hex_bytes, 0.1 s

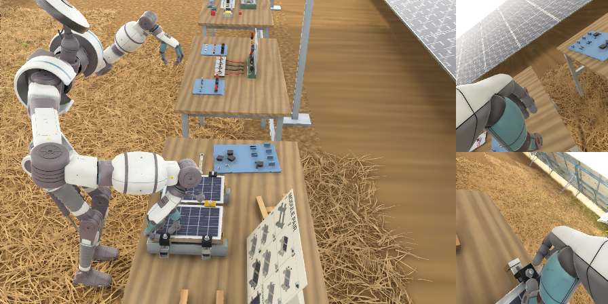R -206 1118 1099, 1 100 -1, -87 1 -50, 16, tips 24 33 133, 25 84 135, 9 54 93. L -297 942 2272, 0 100 1, -100 0 3, 40, tips 21 -28 153, 33 -89 155, 9 -88 155. Base. Camera 1232, 1 56 83, 100 -2 0

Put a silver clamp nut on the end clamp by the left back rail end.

8028007D9800800800DC2800800800800800800800800800800800800800800800AA7800800800800800800800800800800800800
